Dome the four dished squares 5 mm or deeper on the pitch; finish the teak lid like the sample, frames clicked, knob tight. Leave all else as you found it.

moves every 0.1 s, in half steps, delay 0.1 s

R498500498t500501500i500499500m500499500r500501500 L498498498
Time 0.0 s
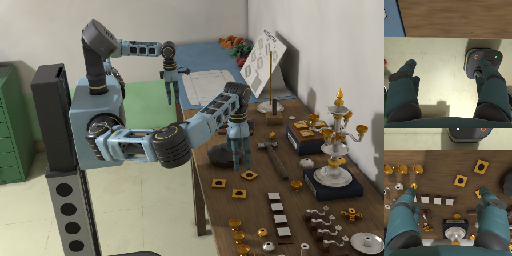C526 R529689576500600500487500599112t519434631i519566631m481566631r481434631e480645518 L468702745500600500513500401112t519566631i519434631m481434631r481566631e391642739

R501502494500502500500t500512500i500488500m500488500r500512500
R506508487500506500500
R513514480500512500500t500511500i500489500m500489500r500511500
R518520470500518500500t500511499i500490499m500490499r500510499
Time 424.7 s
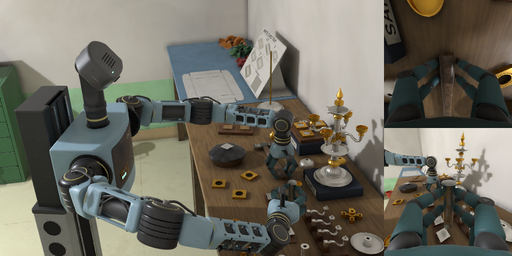C526 R562693525539504592592497461014t518486631i519517630m481516630r481485630e475657452 L572735620499600505401500485034t518525631i519475631m481475631r481525631e498675638

L498500500i500505500m500505500r500495500
Rt501529483 Lt500495500i500505500m500505500r500495500
Lt500495500m500505500r500495500
Lt500495500i500505500m500499500r500501500
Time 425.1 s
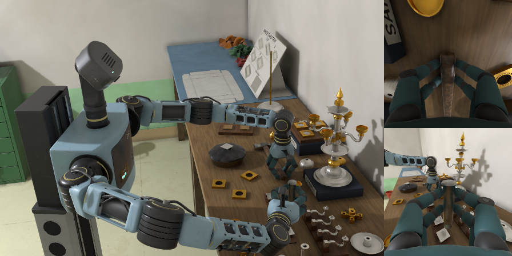C526 R562693525539504592592497461014t518486631i519517630m481516630r481485630e475657452 L572735620499600505401500485027t518521631i519478631m481480631r481520631e498675638

Lt500494498i500510497m500511497r500490497
Lt500480491i500530485m500531484r500469484
Lt500469482i500545469m500546468r500455468
Lt500467479i500547463m500548462r500453462
Lt500468480r500454463
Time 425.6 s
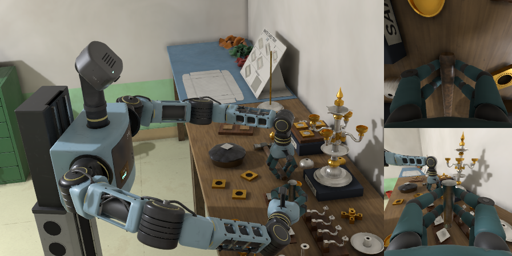C526 R562693525539504592592497461014t519486631i519517630m481516630r481485630e475657452 L572735620499600505401500485019t518517630i519481630m481482631r481517630e498675638

hold
hold
L496478501i500547464
L496456499
L498428500
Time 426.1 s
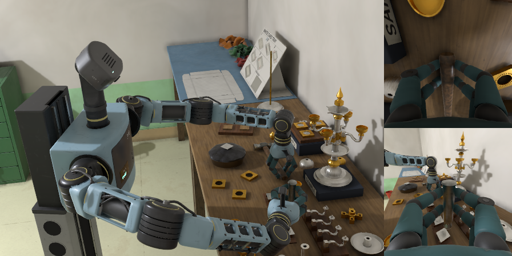C526 R562693525539504592592497461014t519486631i519517630m481516630r481485630e475657452 L572734620499600505401500485019t518516630i519481630m481482631r481517630e498675638

L496414499
L496414499
L496430499
L496456497
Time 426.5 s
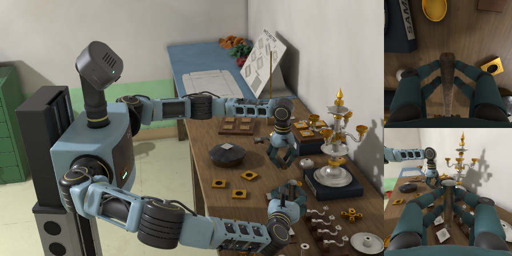C526 R562693525539504592592497461014t519486631i519517630m481516630r481485630e475657452 L572722621500600504401500485019t518516629i519482630m481482631r481517630e498670640

hold
hold
hold
hold
B499502501
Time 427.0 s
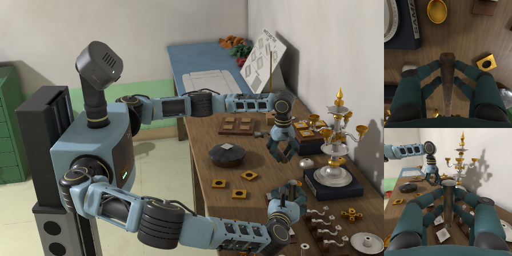C526 R562693525539504592592497461014t519486631i519517630m481516630r481485630e475657452 L572717620499600504401500485019t518516629i519482630m481482631r481517630e499669640

L496496499t500469482m500547461 B496508504
B491517508
B486527512
B481536516
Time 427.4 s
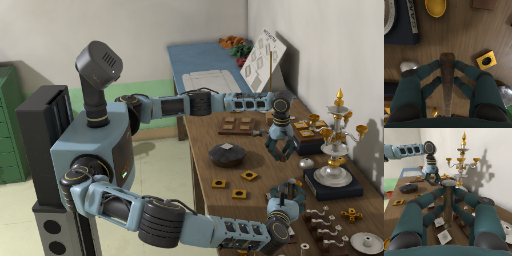C526 R562693529538503593593498462014t519486631i519517630m481516630r481485630e475657456 L571717625499600504401500484019t518516629i519482630m481482631r481517630e497669644

B477543519
B473549522
B471555524
B469559526
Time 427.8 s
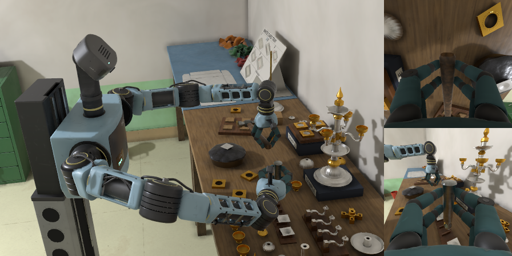C526 R555693556533503594595497468014t519486631i519517630m481516630r481485630e473657478 L559717652499600504402500479019t518516629i519482630m481482631r481517630e484669667

B467561527
B466561528
B467561528
B468559527
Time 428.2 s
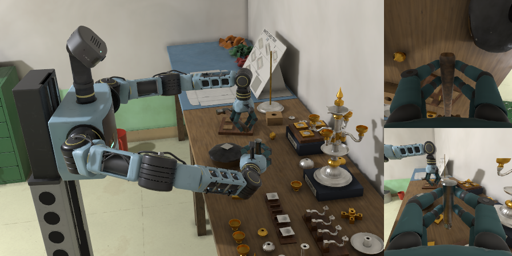C526 R544693595525504597597497475014t519486631i519517630m481516630r481485630e468657510 L541717691499600503404500471019t518516629i519482630m481482631r481517630e465669699

B470555525
B472551523
B476545520
B480538517
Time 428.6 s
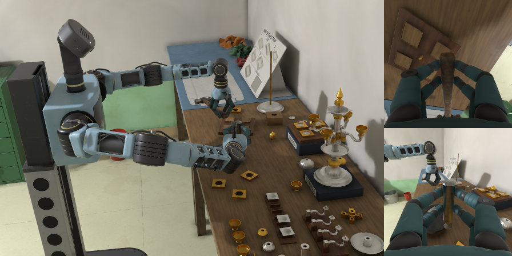C526 R531693630518504598598497482014t519486631i519517630m481516630r481485630e462657540 L520717725499600503407500464019t518516629i519482630m481482631r481517630e444669728

B484530514
B489521510
B494512505
hold
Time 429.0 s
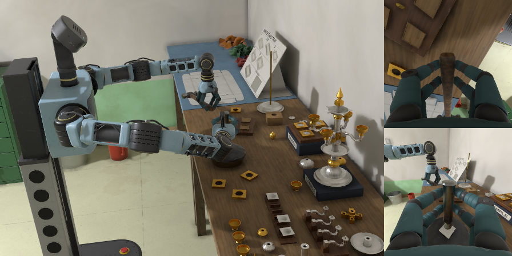C526 R522693649514504599599497487014t519486631i519517630m481516630r481485630e457657556 L508717744499600503408500460019t518516629i519482630m481482631r481517630e432669743

hold
hold
hold
hold
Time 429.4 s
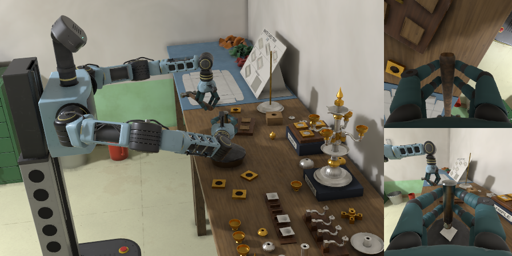C526 R522693650513503599599498487014t519486631i519517630m481516630r481485630e456657557 L507717745498600503408500460019t518516629i519482630m481482631r481517630e431669744

Lt500470483
hold
hold
R500508502502500500500 L493470493493510493500
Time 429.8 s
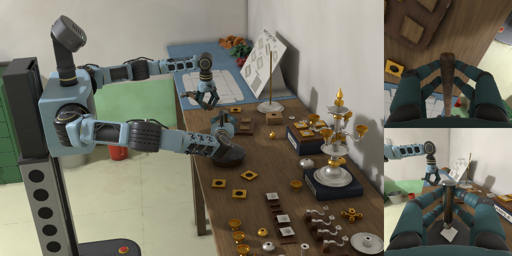C526 R522693650513504599599497487014t519486631i519517630m481516630r481485630e456657557 L507717745499600503408500460019t518516629i519482630m481482631r481517630e431669744

R503520507 L490444488484522484500
R505528511504500499500 L484408482474536472500
R503526510 L481386477469546465500
R501516506 L479370475465552461500
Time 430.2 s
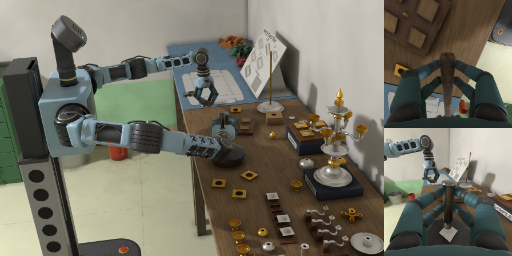C526 R523696651513503599599498487014t519486631i519517630m481516630r481485630e457660559 L506710743507600494405505469019t518516629i519482630m481482631r481517630e426668749

L478364473463556458500
L478362471462558458500
L480362471462558456500
L482362471462558456500e495480503
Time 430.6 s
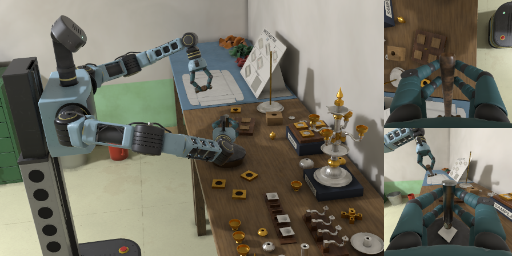C526 R523698652513502599599497487014t519486631i519517630m481516630r481485630e458662561 L504689738524591467403524496019t518516629i519482630m481482631r481517630e418666756

L482364471462558456500e507476495
L477374460460558456500e513480492
L473392448460558456500
L462426426460558454500
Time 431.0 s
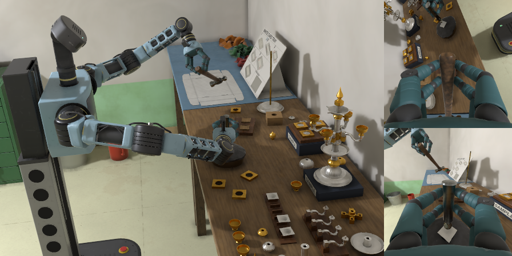C526 R523698652513502599599497487014t519486631i519517630m481516630r481485630e458662561 L501666733529573438415549518019t518516629i519481630m481482631r481517630e418663757

L455456407460558454500
L445480387460558454500
L442492379458558454500
L439498374458558454500
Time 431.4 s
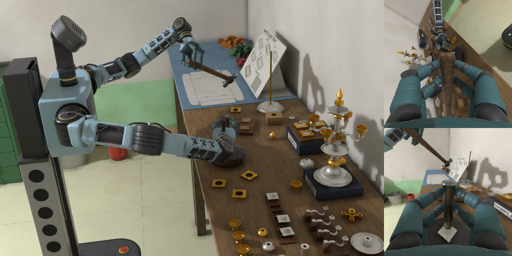C526 R523698652513502599599497487014t519486631i519517630m481516630r481485630e458662561 L494656718519549415439574528019t519516629i519481630m481483631r481517630e418668757

L439502372458558454500e510570471
L440502370458558454500e520566460
L442504371458558454500
L443510375458556456500
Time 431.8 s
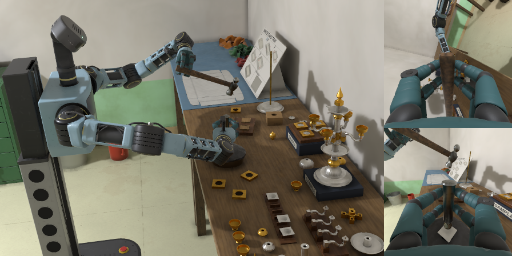C526 R523698652513502599599497487014t519486631i519517630m481516630r481485630e458662561 L485656697498524403469592523019t519516629i519481630m481483631r481517630e418680753

L446522383460552458500
L458536411468540467500
L472542441479526477500
L484534471
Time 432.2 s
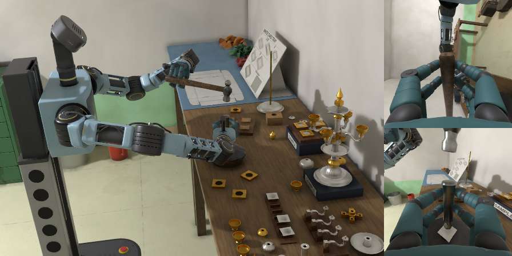C526 R524698652513502599599497487014t519486631i519517630m481516630r481485630e458662561 L476659678472505404495600507019t519516629i519481630m481483631r481517630e424691742

Lt500471484i500547463
hold
L496498499499500494500
hold
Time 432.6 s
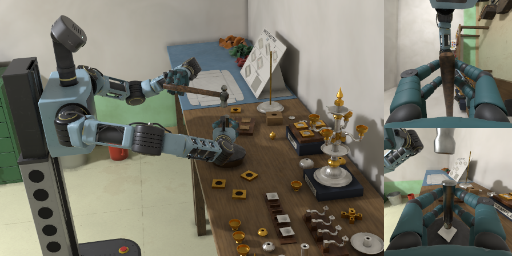C526 R523698652513502599599497487014t519486631i519517630m481516630r481485630e458662561 L474664674466503406499600503019t519516629i519481630m481483630r481518630e424694740

hold
hold
R496506501 L496520499497500493500
R496514501498500500500 L494544501
R496518501 L494558501497500492500e484522500
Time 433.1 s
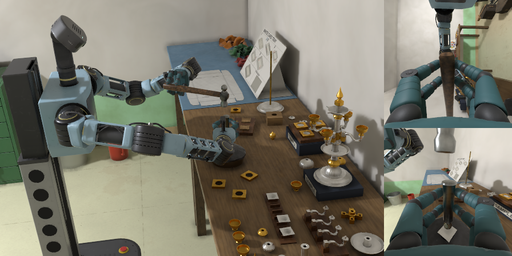C526 R523698652513502599599497487014t519486631i519517630m481516630r481485630e458662561 L474664674467503406500600503019t519516629i519481630m481483630r481518630e424694740

R496516499 L493556503497500492500e484518502
R496510499 L494538501497500492500
L496518501497500492500
hold
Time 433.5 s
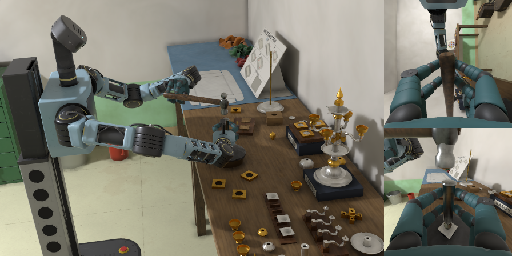C526 R523701652513502599599497487014t519486631i519517630m481516630r481485630e458663562 L474674675467502406503600502019t519516629i519481630m481483630r481518630e420698740

hold
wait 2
R498498500
R498502500
R496504499
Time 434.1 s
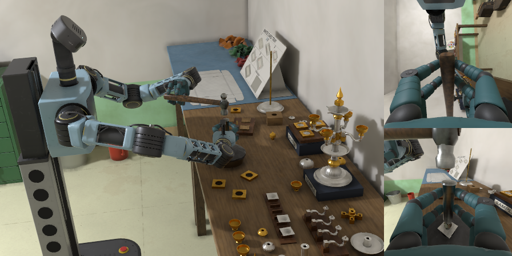C526 R523702652513502599599497487014t519486631i519517630m481516630r481485630e458664562 L474675675467503406504600501019t519516629i519481630m481483630r481518630e420698740

R496504499
R496504499
R496506499
hold
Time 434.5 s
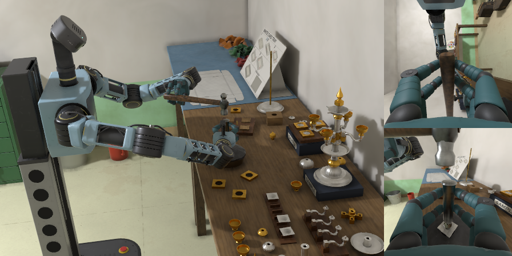C526 R523702652513502599599497487014t519486631i519517630m481516630r481485630e458664562 L473674675467503406504600501019t519516629i519481630m481483630r481518630e420698740

hold
R498504500498500502500
hold
hold
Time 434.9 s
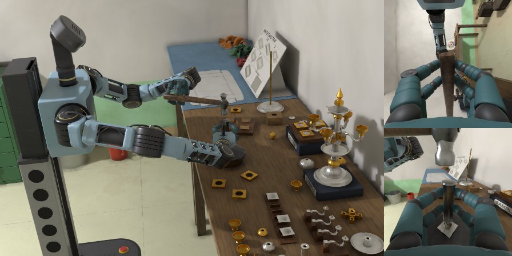C526 R523703652513502599599497487014t519486631i519517630m481516630r481485630e458664562 L473675675467503406504600501019t519516629i519481630m481483630r481518630e420698740

hold
R496502499 L490428499488500470500t499471485i501547462r501453462
L480352501476500442500
L465256507463500408500e558432488
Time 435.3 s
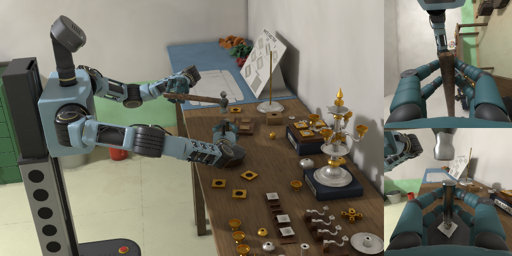C526 R523703652513503599599497487014t519486631i519517630m481516630r481485630e458664562 L473669675467502406511599499019t519517630i519482630m481484630r481519631e421698740

L456236512460502399500e569410484
L479398505482502459500e525468493
L516622490512500540500e469544504
R498504500 L551806479538500604500i501545464e437594501
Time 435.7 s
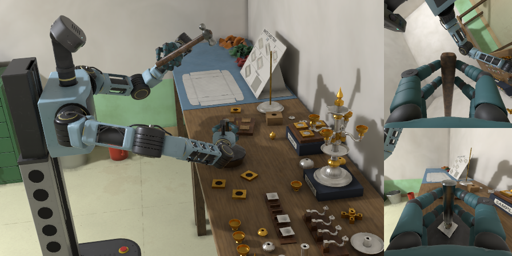C526 R523702652513503599599497487014t519486631i519517630m481516630r481485630e458664562 L468639676467502406548586484019t518518630i519483630m481483630r481518630e430686738

L555842480544500615500e447584486
L515638492520500545500e477532495
L471384506488500458500e515474506
L445196518463498394500t501468483e551422507
